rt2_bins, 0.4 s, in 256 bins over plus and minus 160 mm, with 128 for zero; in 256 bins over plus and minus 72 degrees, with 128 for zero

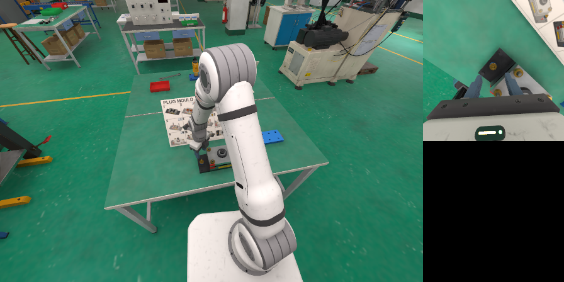R 499 161 921, 1 0 -100, 80 -60 0, 52. Base. Camera 1 144 1601, 64 -5 -76, -8 -100 0

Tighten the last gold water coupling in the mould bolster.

0 127 128 176 128 128 128 93 128 128 128
